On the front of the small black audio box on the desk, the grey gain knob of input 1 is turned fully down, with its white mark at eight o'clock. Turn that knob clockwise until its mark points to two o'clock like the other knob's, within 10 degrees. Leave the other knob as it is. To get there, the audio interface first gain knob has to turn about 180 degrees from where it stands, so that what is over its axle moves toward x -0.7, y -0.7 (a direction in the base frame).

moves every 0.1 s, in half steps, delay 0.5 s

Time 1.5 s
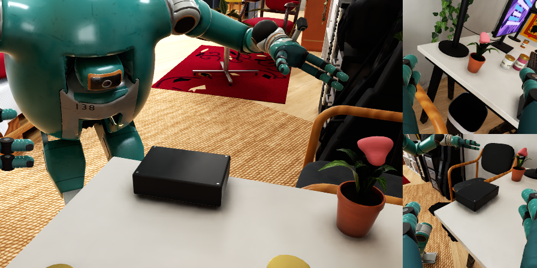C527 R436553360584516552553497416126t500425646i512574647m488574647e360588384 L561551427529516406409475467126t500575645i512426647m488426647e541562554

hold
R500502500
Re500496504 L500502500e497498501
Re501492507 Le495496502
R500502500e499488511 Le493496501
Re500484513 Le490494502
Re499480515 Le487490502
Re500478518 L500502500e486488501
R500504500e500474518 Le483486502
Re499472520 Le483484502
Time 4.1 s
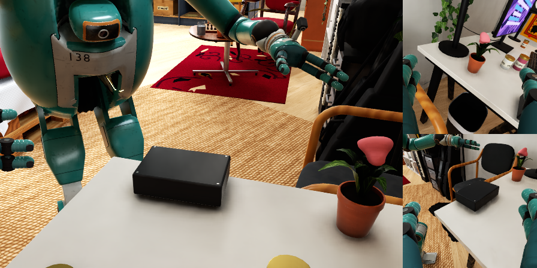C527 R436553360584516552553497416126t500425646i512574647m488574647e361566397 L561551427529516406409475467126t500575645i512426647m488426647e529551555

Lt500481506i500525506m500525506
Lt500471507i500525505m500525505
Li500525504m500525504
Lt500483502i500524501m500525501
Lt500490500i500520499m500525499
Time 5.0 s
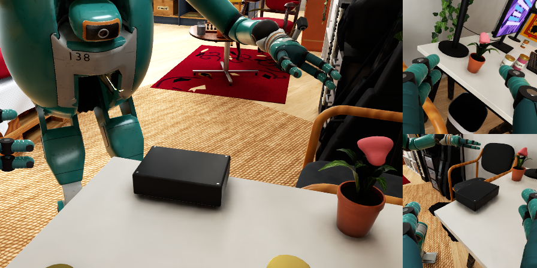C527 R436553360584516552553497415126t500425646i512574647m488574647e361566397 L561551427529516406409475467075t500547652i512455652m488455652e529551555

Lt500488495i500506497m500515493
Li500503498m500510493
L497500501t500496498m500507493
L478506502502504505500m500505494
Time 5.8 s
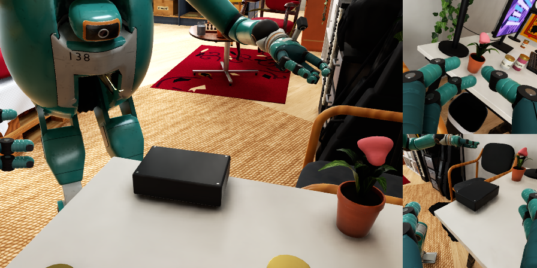C527 R436553360584516552553497415126t500425646i512574647m488574647e361566397 L561551427529516406409475467015t500523646i512480647m488503640e529551555

L417530499515520526500e535462498
L425528496514522525500e537464490
L430528495515522524500e541466483
L436528493515522524500
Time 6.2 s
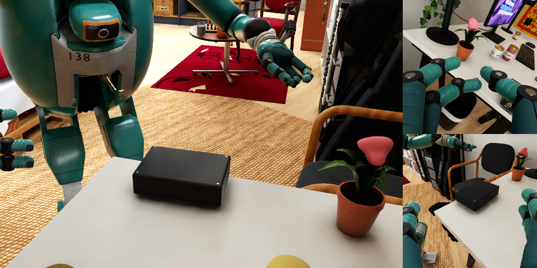C527 R436553360584516552553497415126t500425646i512574647m488574647e361566397 L549555427520524405409467473011t500522646i512480647m488508633e529548557

L440528489515522524500
L447526485515522524500
L452528483514522525500
L458528480514522525500
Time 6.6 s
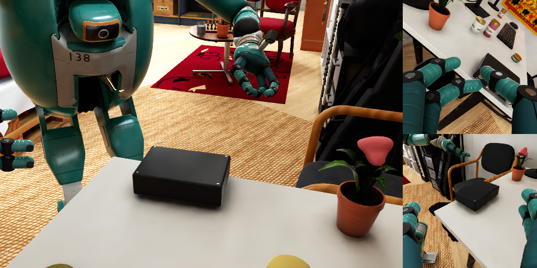C527 R436553360584516552553497416126t500425646i512574647m488574647e361566397 L531562427499536407413453483011t500522646i512480647m488508633e535542557

L464528478515522524500
L473522479512520520500
L489518483510514515500
L497518485510510512500e521476452
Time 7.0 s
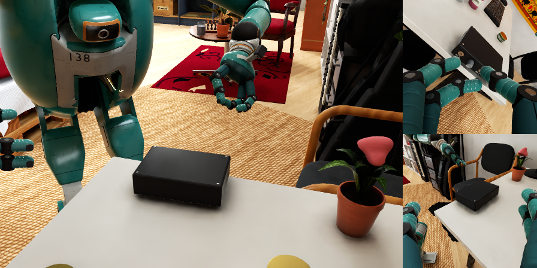C527 R436553360584516552553497415126t500425646i512574647m488574647e361566396 L517568424477544413421439490011t500522646i512480647m488508633e545535549

L492516482509510514500e505518469
L489514478508512515500
L492512480507510513500
L496506491505506507500
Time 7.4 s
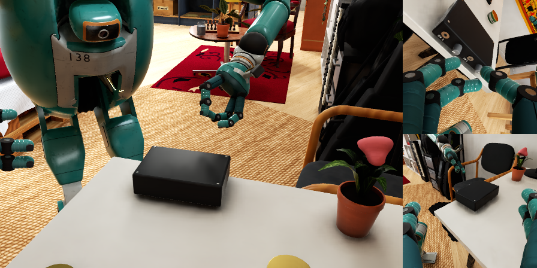C527 R436553360584516552553497416126t500425646i512574647m488574647e361566396 L510574420457546422431428495011t500522646i512480647m488508633e557523533

hold
L500500500500500500500
hold
L499504497
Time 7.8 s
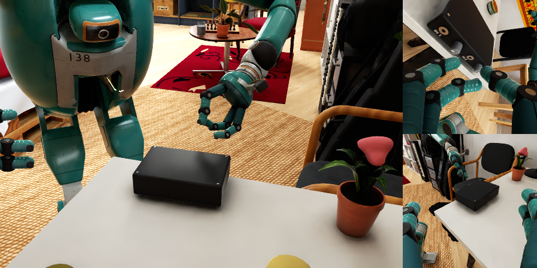C527 R436553360584516552553497415126t500425646i512574647m488574647e361566397 L508577416447546429439421495011t500522646i512480647m488508633e559525526

L498512490
L499518481
L497524476500498500500
L495526475
L495522475
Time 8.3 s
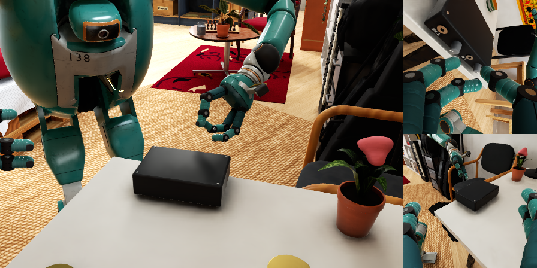C527 R436553360584516552553497415126t500425646i512574647m488574647e361566396 L508578415445546430440420495011t500522646i512480647m488508633e558528524

L496520478500498500500
L497516480
L497510485
L499506493
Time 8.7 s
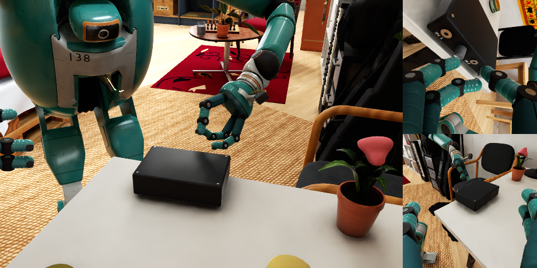C527 R436553360584516552553497415126t500425646i512574647m488574647e361566396 L507582411445546430440420495011t500522646i512480647m488508633e558532521

hold
hold
Lt500495500i500505500
Lt500490500i500511498
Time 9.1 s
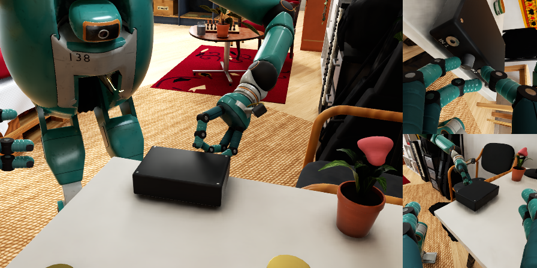C527 R436553360584516552553497416126t500425646i512574647m488574647e361566396 L506586406446545429440420494011t500522646i512480647m488508633e557537516

hold
Li500511497
Li500511497
Lt500496499i500512496
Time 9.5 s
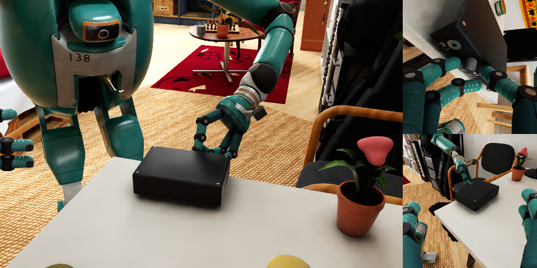C527 R436553360584516552553497415126t500425646i512574647m488574647e361566396 L506587405446546429440420494011t500522646i512480647m488508633e557538515

Lt500494498
Lt500491497
Lt500489496
Lt500487495
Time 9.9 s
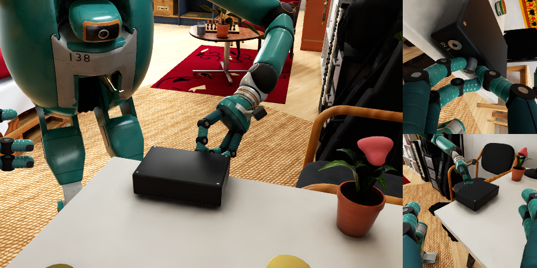C527 R436553360584516552553497415126t500425646i512574647m488574647e361566396 L506587405446546429440420494000t500515646i512488646m488507634e557538515

Lt500486494
hold
L500500500499500497500
L500502500499500486500
L499502502497500476500
L497502501494500474500e510474490
L497502501494500474500
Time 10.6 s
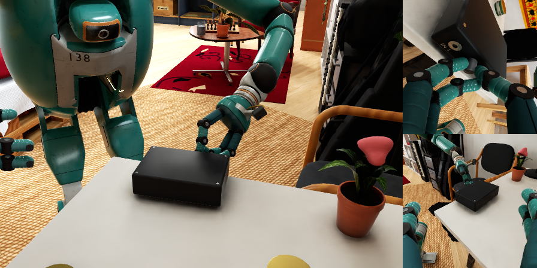C527 R436553360584516552553497415126t500425646i512574647m488574647e361566396 L506587405446546429440420494000t500513646i512490646m488507634e557538515

L497502501496500473500
L497502501494500469500
L497502501494500465500
L500502500493500462500
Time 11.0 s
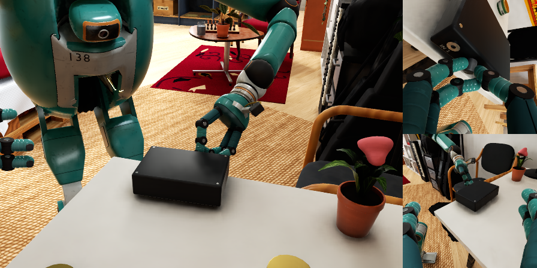C527 R436553360584516552553497416126t500425646i512574647m488574647e361566396 L506587405451550428432426496000t500513646i512490646m488507634e559532513

L500502500493500462500
L500502500493500462500
L500502500493500462500
L501502498493498462500
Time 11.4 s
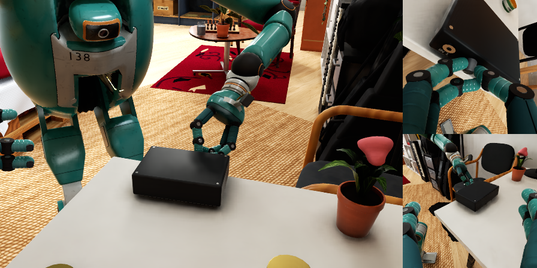C527 R436553360584516552553497416126t500425646i512574647m488574647e361566397 L506587405462555426418442499000t500513646i512490646m488507634e557537516

L501502498493498462500
L500502500493500462500
L500502500493500462500e480528494
L498502499493500462500
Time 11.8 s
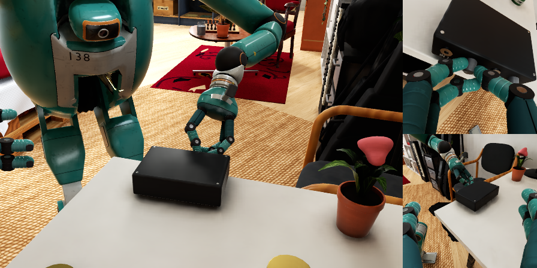C527 R436553360584516552553497416126t500425646i512574647m488574647e361566397 L506587405478560423405468502000t500513646i512490646m488507634e552546517

L498502499492500464500
L498502499492500464500
L498502499493500462500e478524495
L500502500493500462500
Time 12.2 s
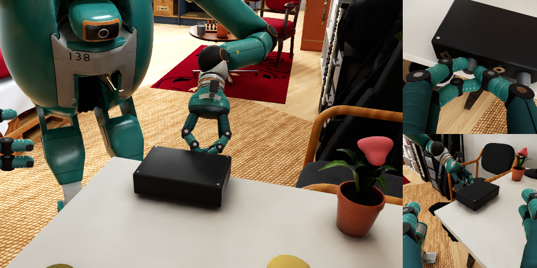C527 R436553360584516552553497416126t500425646i512574647m488574647e361566397 L506587405496559419400496502000t500513646i512490646m488506634e546554517

L500502500492500464500
L497502501493500467500
L498500499494500469500e485514494
L500500500497500480500
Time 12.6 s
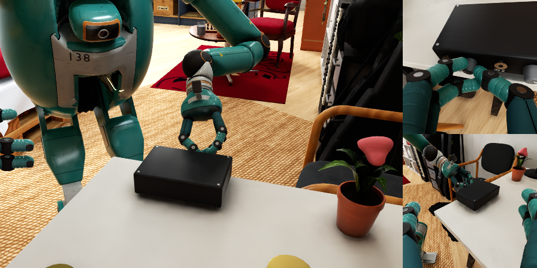C527 R436553360584516552553497415126t500425646i512574647m488574647e361566396 L506587405512553416403525502000t500512646i512490646m488506634e541560516

hold
L500500500500500500500
hold
Lt500511500i500492500
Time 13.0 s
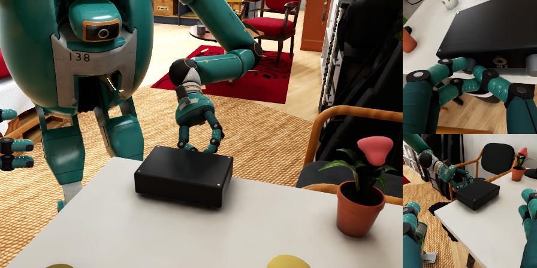C527 R436553360584516552553497415126t500425646i512574647m488574647e361566396 L506588405526543413414550500000t500512646i512489646m488506634e536565516

Lt500509499i500494499
Lt500508498
Lt500507500i500491500
Lt500503501i500495501
hold
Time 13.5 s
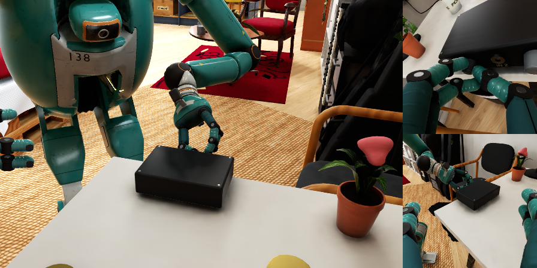C527 R436553360584516552553497415126t500425646i512574647m488574647e361566397 L506587405529539413418558499000t500512645i512490646m488506634e535566515

Li500500501
hold
hold
hold
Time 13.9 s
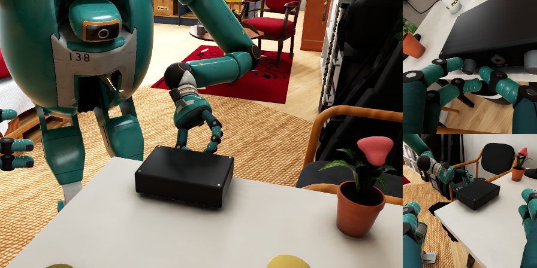C527 R436553360584516552553497415126t500425646i512574647m488574647e361566396 L506587405529539413418558499010t500522644i512482645m488508633e535566515

L502500501502500517500
L502500501507502533500
L504498500510502544500
L504496500511502551500e542460502
L504498500512502554500
L504498500512504554500
L504500500512504554500
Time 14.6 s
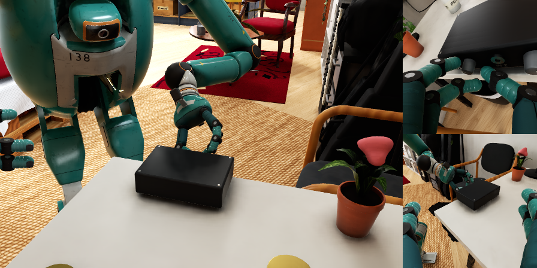C527 R436553360584516552553497415126t500425646i512574647m488574647e361566397 L506587405527541413415553499012t500523645i512481646m488508633e536565515

L504500500512502554500
L505500498514502555500e542438498
L505500498514504555500
L505502498514504555500
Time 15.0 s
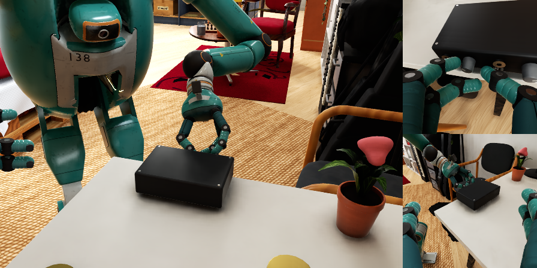C527 R436553360584516552553497416126t500425646i512574647m488574647e361566397 L507587405508555417402519503011t500523645i512481646m488508633e544557516

L503502499513504552500e539422473
L504500500509502539500
L504498500507500524500
L500500500506500519500
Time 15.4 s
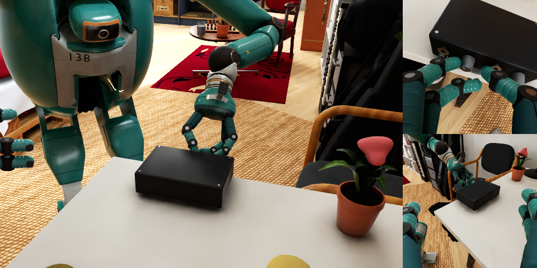C527 R436553360584516552553497415126t500425646i512574647m488574647e361566396 L507587405482560422403477505011t500523645i512481646m488508633e552546517

L502502501505502516500
L503502499505502516500
L504500497505500516500
L498502499507500524500
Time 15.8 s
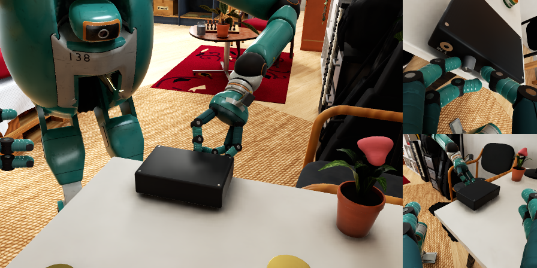C527 R436553360584516552553497415126t500425646i512574647m488574647e361566396 L508587405459555428418443503011t500523645i512481646m488508633e560531512

L501500498508502532500
L501500498506502526500
L501498498
hold
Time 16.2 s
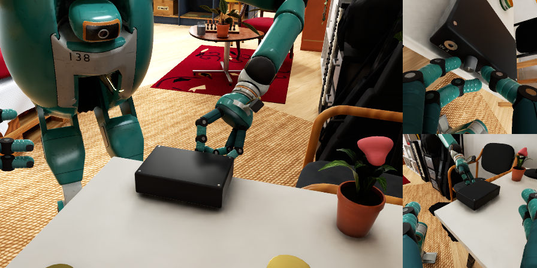C527 R436553360584516552553497416126t500425646i512574647m488574647e361566396 L508587405451552430426433501011t500523645i512481646m488508633e562524508

hold
Lt500496500i500503500
Lt500490500i500510499
hold
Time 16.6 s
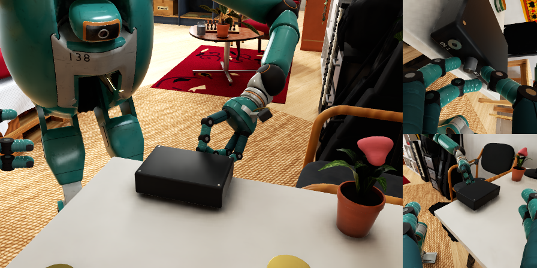C527 R436553360584516552553497415126t500425646i512574647m488574647e361566397 L508587404441545433441420498011t500523645i512481646m488508633e558535512

Li500511498
Li500512497
Lt500497499i500511496
Lt500495498
